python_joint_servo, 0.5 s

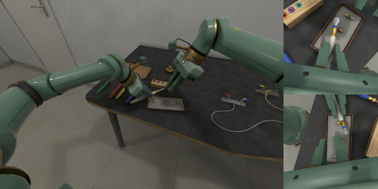R joints 115 -5 -92 46 -91 104 -107, 588 91 121, -25 35 -90, 82 58 0, 18. L joints 71 56 -52 121 90 -74 30, 570 172 65, 45 -49 -74, -73 -68 0, 12. Torso joints 160. Camera 226 37 414, 64 32 -70, 45 -89 0
right.servo_j([2.000, -0.084, -1.605, 0.804, -1.596, 1.814, -1.870])
right.gripper.move(0.018)
left.servo_j([1.232, 0.985, -0.906, 2.104, 1.576, -1.296, 0.523])
left.gripper.move(0.012)
torso.move(0.160)

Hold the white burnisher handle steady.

right.servo_j([2.000, -0.083, -1.605, 0.805, -1.596, 1.813, -1.870])
left.servo_j([1.229, 0.920, -0.910, 2.104, 1.591, -1.263, 0.408])
left.gripper.move(0.000)
